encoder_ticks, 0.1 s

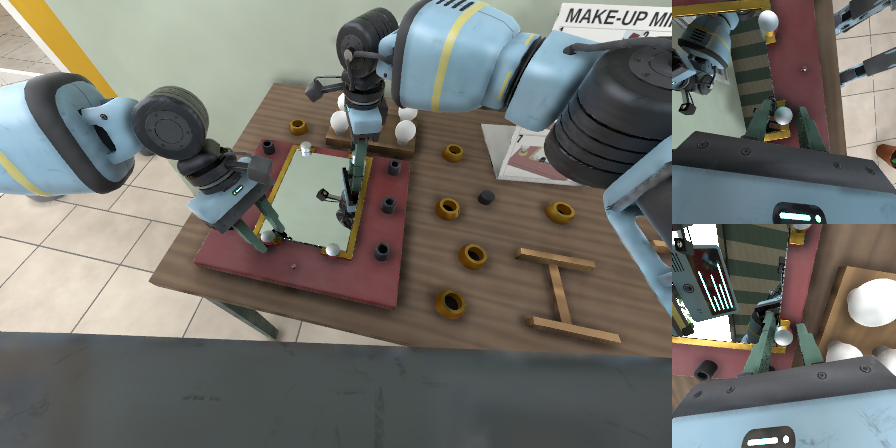R joints 125 5 -101 57 -82 83 -48, 621 -29 845, 0 0 -100, 99 17 0, 35. L joints 117 48 -92 117 105 -72 -56, 410 126 849, -22 -36 -91, -85 52 -1, 36. Torso joints 344. Base. Camera 203 3 1229, 52 2 -85, 4 -100 0
3465,2102,899,2699,1120,2989,1503,35,3382,2592,1005,3382,3248,1231,1414,36,344,0,0,2048

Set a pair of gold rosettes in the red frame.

3474,2104,904,2705,1124,2998,1506,36,3388,2593,1010,3382,3255,1225,1416,36,344,0,0,2048
